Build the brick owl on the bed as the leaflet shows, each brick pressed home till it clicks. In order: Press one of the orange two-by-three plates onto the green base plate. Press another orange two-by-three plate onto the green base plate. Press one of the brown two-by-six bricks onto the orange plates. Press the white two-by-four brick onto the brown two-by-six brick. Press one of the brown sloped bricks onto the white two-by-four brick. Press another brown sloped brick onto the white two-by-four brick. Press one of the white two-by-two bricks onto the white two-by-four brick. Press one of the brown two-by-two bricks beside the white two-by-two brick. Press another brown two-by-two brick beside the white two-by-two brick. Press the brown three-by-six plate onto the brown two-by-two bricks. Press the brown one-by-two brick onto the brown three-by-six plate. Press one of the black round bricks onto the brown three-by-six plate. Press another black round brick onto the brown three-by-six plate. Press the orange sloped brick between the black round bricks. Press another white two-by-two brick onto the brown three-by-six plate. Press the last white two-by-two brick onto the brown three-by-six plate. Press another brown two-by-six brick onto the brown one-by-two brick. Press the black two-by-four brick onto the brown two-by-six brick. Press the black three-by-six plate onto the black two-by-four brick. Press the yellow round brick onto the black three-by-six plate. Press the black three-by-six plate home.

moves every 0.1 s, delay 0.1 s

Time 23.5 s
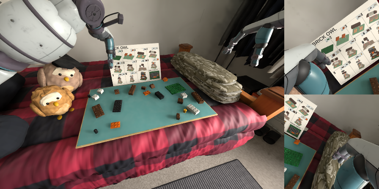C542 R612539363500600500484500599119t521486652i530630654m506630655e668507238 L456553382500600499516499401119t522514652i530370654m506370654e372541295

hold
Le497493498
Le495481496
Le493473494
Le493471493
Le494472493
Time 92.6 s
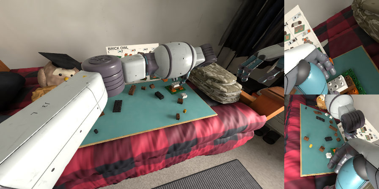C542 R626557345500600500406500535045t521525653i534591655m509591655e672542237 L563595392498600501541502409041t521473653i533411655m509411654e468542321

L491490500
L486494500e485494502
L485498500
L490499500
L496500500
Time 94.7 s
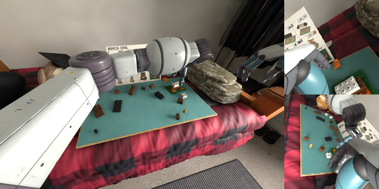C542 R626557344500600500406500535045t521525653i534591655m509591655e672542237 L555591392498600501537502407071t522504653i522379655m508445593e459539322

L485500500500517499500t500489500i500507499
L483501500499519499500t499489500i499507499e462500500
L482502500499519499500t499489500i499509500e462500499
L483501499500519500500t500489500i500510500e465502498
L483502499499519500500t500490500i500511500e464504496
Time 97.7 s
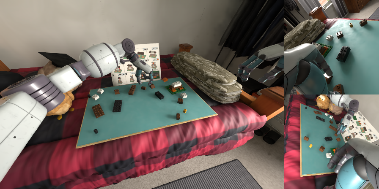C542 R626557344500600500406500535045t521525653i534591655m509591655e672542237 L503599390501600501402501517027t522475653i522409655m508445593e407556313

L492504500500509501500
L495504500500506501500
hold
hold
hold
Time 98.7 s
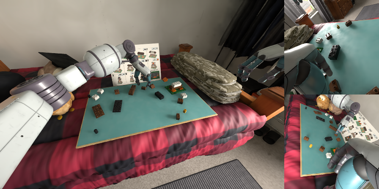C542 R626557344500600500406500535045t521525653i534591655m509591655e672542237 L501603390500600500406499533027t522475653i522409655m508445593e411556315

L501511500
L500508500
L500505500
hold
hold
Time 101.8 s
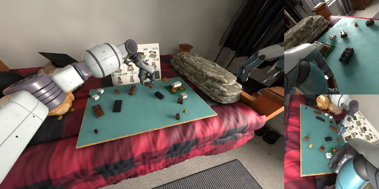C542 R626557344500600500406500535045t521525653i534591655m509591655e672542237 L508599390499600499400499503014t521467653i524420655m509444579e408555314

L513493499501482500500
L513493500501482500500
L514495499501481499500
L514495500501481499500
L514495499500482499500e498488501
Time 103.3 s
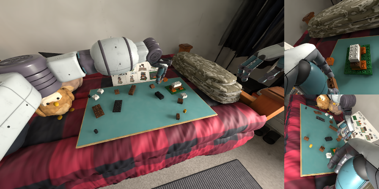C542 R626557344500600500406500535045t521525653i534591655m509591655e672542237 L531592389500600500448500415014t521467653i524420655m509444579e411540316

L514499499500481500500
L514499499500481501500
L515499499500482501500t502489498
L514499500501482501500
L514500499501481501500e529494506
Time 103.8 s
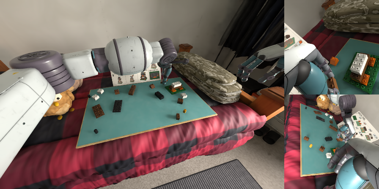C542 R626558345500600500406500535045t521525653i534591655m509591655e672542237 L538591389501600499480499402014t522467653i524420655m509444579e423538320

L515500499500481501500e530494505
L515499499500481500500e532496505
L514500499500482500500e531498504
L514502499500482501500e533498503
L514502499500482501500
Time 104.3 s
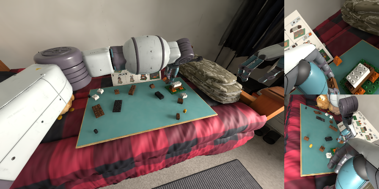C542 R626557344500600500406500535045t521525653i534591655m509591655e672542237 L545591388501600499515499401014t522467653i524420655m509444579e438536322

L513502499500483501500
L511502499500485501500
L509503499500489501500
L506503500500493501500
L502503500501496500500
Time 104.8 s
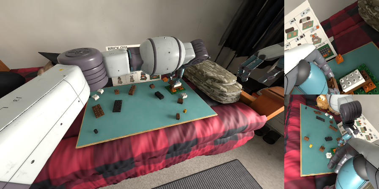C542 R626557344500600500406500535045t521525653i534591655m509591655e672542237 L551592388500600499541499409014t522467653i524420655m509444579e453537322

L501501500
hold
hold
hold
L500501500499501502500
L500503500498502503500
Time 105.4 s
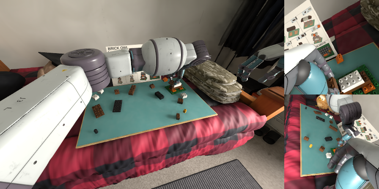C542 R626557344500600500406500535045t521525653i534591655m509591655e672542237 L552593388501600500543500410014t522467653i524420655m509444579e455537322

L501507500
L500510500
L500511500e500503500
L500509500
L501506501
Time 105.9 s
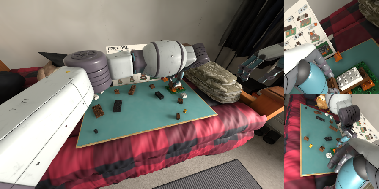C542 R626557344500600500406500535045t521525653i534591655m509591655e672542237 L552597388498600498542499409014t522467653i524420655m509444579e456538322

L502505501
L502505500
L501505500
L500503500
hold
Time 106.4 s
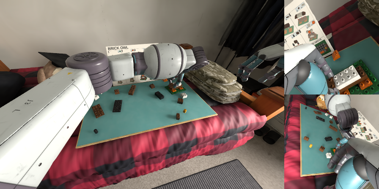C542 R626557344500600500406500535045t521525653i534591655m509591655e672542237 L553599388498600499542499409014t522467653i524420654m509444579e457540322

hold
L500504500
L500506500
L500508500
L500508500
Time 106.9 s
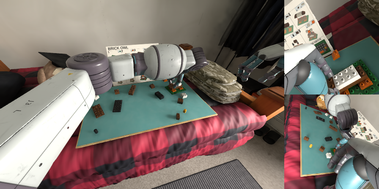C542 R626557344500600500406500535045t521525653i534591655m509591655e672542237 L553600388498600499542500409014t522467653i524420654m509444579e457540322

L500508500
hold
hold
hold
L500504500
L500502500t502491498i501508498
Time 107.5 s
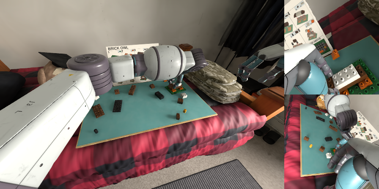C542 R626557344500600500406500535045t521525653i534591655m509591655e672542238 L553601388498600499542500409014t522467653i524421654m509444579e457541322

L500502500t500497500i500503500
Lt500501500i500499500
hold
Lt500501500
Lt500501500i500499500
Lt500503500i499497500
Lt500505500i499493500m500501504
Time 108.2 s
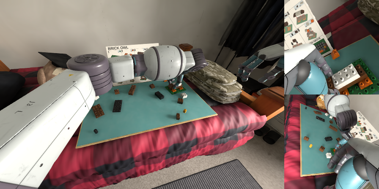C542 R626557344500600500406500535045t521525653i534591655m509591655e672542237 L552601388498600498542499409017t522469653i523419654m509444579e457541322

Lt500504500m500500507
Lt500501500m500500507
L500499500m500500508
Lm500500506
L500497500m500501505
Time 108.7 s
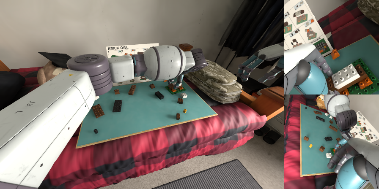C542 R626557344500600500406500535045t521525653i534591655m509591655e672542237 L552601388498600498542499409024t522473653i522412654m509445587e457541322

L500492500m500501504
L500486500m500500502e499489500
L500483500
L500483500t499502500i499498500
L499485500500501500500m500500501
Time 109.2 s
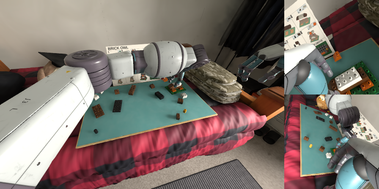C542 R626557344500600500406500535045t521525653i534591655m509591655e672542237 L552596388498600498542499409024t522473653i522411654m509445592e456538322

L497488501500503500500t500502500
L493491502500508500500t500501500i500499500
L489492502500512500500
L486494502500515500500
L485497503500517499500e467496499
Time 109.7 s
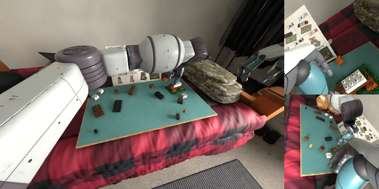C542 R626557344500600500406500535045t521525653i534591655m509591655e672542237 L550590389498600499531500405027t521475653i522409655m509445593e451535322

L484500504500518499500
L484500504500518499500
L484503503500518499500
L484503503500518499500
L484504503499518499500
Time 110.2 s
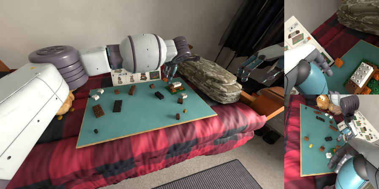C542 R626558345500600500406500535045t521525653i534591655m509591655e672542237 L541590390498600500499500400027t521475653i522409655m509445593e433535322

L484504503499518499500e472504495
L483505504500518499500e474504495
L483505504500518499500e474506494
L484506503499518499500e475508493
L484506503499518499500
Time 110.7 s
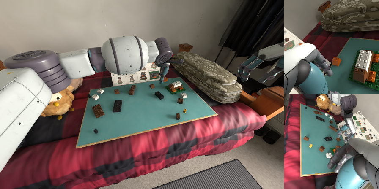C542 R626557344500600500406500535045t521525653i534591655m509591655e672542237 L533592392498600501465500406027t521475653i522409655m509445593e419538319

L484506504500517499500
L483507504500517499500
L484508504499518500500
L483508504499518500500
L484508503499518499500e488508495
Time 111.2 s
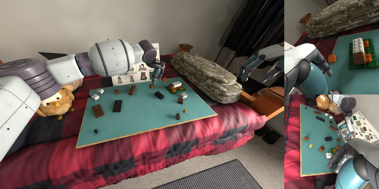C542 R626557344500600500406500535045t521525653i534591655m509591655e672542237 L524596394499600501436500423027t521475653i522409655m509445593e409543315

L484509503499517499500
L487508503500515500500
L490507503500512500500
L493506502499508500500
L495505501499505500500
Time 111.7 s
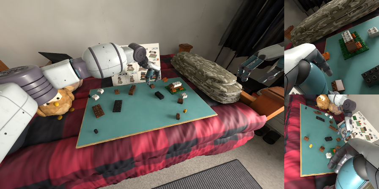C542 R626557344500600500406500535045t521525653i534591655m509591655e672542237 L517600396499600501417500445027t521475653i522409655m509445593e404548313

hold
hold
L500500500
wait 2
L502501502
L504503504
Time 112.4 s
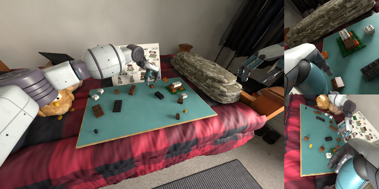C542 R626557344500600500406500535045t521525653i534591655m509591655e672542237 L516601396499600500414500449027t521475653i522409655m509445593e404549313

L505509505
L505513504
L503514502
L501512501
L500509500e499502499
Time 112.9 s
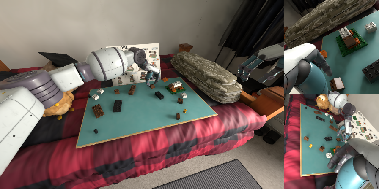C542 R626557344500600500406500535045t521525653i534591655m509591655e672542237 L518606398500600500414500449027t521475653i522409655m509445593e407552314

L500506500e499500499
hold
hold
Lt500498500i500501500
Lt500495500i500504500
hold
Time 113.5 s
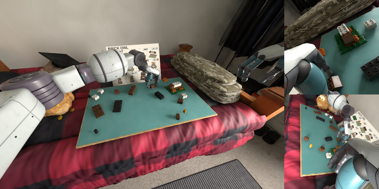C542 R626557345500600500406500535045t521525653i534591655m509591655e672542237 L518609398500600500414500448026t521474653i522409655m509445593e407553314

Lt500496500i500504500
Lt500496500i501504500
Li501504500
Lt500496500i501504500
Lt500496500i500504500
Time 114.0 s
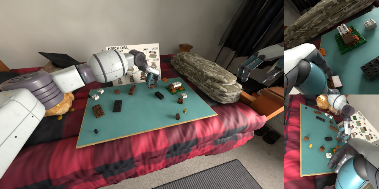C542 R626557344500600500406500535045t521525653i534591655m509591655e672542237 L518609398500600500414500448017t522468653i523415655m509445593e407553314

Lt500496500i500504500
Lt500498499i500503499m500500499
Lt501493498i501507498m500500496
Lt501489497i502511497
Li501510498m500500496
Li501510498m500500496
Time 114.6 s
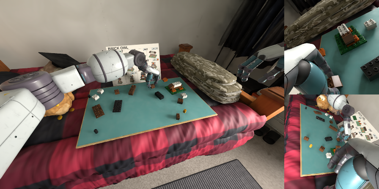C542 R626557344500600500406500535045t521525653i534591655m509591655e672542237 L518609398500600500414500448013t522465653i523418654m509445590e407553314

Lm500500496
Lm500500496
Lm500500496
L500499500
L500494500m500500496
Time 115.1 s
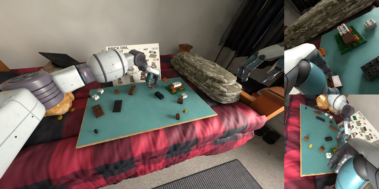C542 R626557344500600500406500535045t521525653i534591655m509591655e672542237 L518609398500600500414500448013t522465653i523418655m509445583e407553314

L502488500500499499500
L507479500500495499500m500500497
L512474499500491500500
L518473499500486500500e509476506
L522477499500483500500
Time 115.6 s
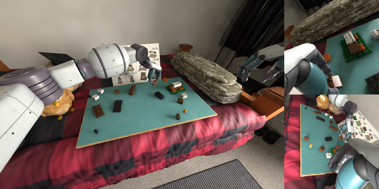C542 R626557345500600500406500535045t521525653i534591655m509591655e672542237 L521599398500600500420500440013t522465653i523418655m509445579e408549315

L525481498500482500500
L524485499501482500500m500499499
L524488499501482500500
L524490499501482500500e524484507
L525492498500482500500
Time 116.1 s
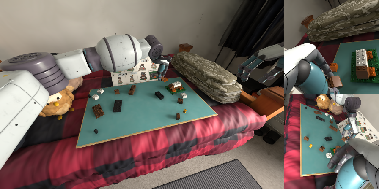C542 R626557344500600500406500535045t521525653i534591655m509591655e672542237 L534590397501600500444500417014t522465653i523418655m509444579e417539318

L524492499500481501500
L524495499501481501500
L524495499501482500500
L524496498500482500500e534490504
L524497499500482501500
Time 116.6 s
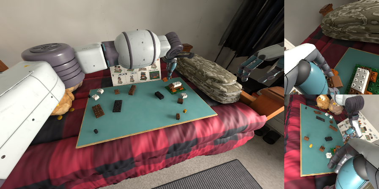C542 R626557344500600500406500535045t521525653i534591655m509591655e672542237 L547587397501600500476500403014t522465653i523418655m509444578e433533321

L525499498501482501500
L525500499501481501500
L525501499500481501500
L525502499500482500500
L524505499501482500500e545499497
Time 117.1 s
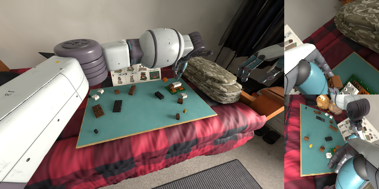C542 R626558345500600500406500535045t521525653i534591655m509591655e672542237 L560587396500600500511500401014t522465653i523418655m509444578e454531322

L523506499501482501500e544500494
L521508498500485501500e542503494
L517511498500488501500e533504493
L511512500501492501500
L506511500501495500500
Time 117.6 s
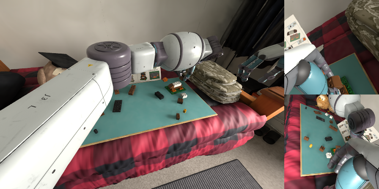C542 R626557344500600500406500535045t521525653i534591655m509591655e672542237 L571591395500600500538500408014t522465653i523418655m509444578e475532319

hold
L500503500
hold
hold
L501501501499500501500
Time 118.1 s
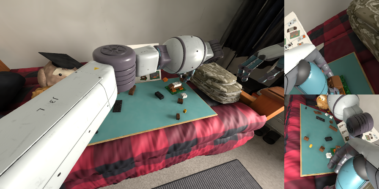C542 R626557344500600500406500535045t521525653i534591655m509591655e672542237 L572593395500600501541501409014t522465653i523418655m509444578e479534319

L501503503499500502500
L501507502
L501510501
L500510500
L499509500
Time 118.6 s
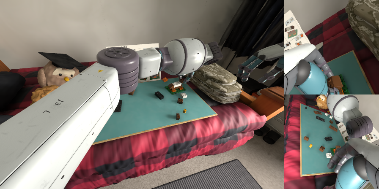C542 R626557344500600500406500535045t521525653i534591655m509591655e672542237 L572597396498600500541501409014t522465653i523418655m509444578e481535318

L498507499
L498505499
L498504499
L499505500
hold
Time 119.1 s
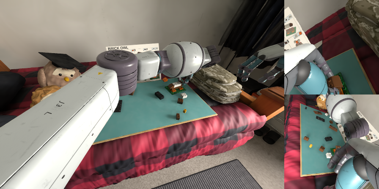C542 R626557344500600500406500535045t521525653i534591655m509591655e672542237 L571600396498600500541501409014t522465653i523418655m509444578e480537318

hold
hold
L500504500
L500506500e501508500
L500507500e501512500
L500507500e501512500
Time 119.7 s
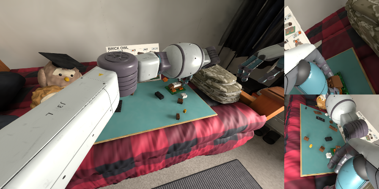C542 R626557345500600500406500535045t521525653i534591655m509591655e672542237 L571601396498600500541501409013t522465653i523418655m509444578e480539319

L500507500
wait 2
L500503500
L500501500t500493498i501508498
L500500500t500498499i501503499
Lt500501500i500499500
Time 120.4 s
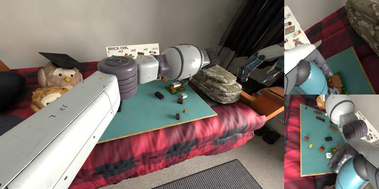C542 R626558345500600500406500535045t521525653i534591655m509591655e672542237 L571601396498600500541501409013t522465653i523418655m509444578e480542318

hold
Li500499500
Lt500501500i500499500
Lt500503500i499497500
Lt500506500i499495500m500501504
Lm500500507
Lm500500507
Lm500500508
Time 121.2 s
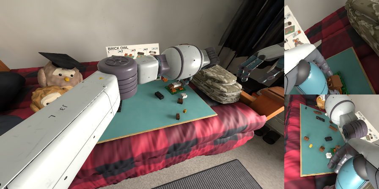C542 R626558345500600500406500535045t521525653i534591655m509591655e672542237 L571601396498600500541501409023t521472653i522412655m509445582e480542318

L500499500m500500507
L500497500m500500503
L500492500m500500503
L500487500
L500484500
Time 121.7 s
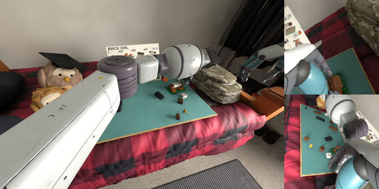C542 R626558345500600500406500535045t521525653i534591655m509591655e672542237 L571600396498600500541501409024t521473653i522411655m509445590e480541318

L500484500m500500501
L496487500
L491490499
L486493499
L484496499e482495504
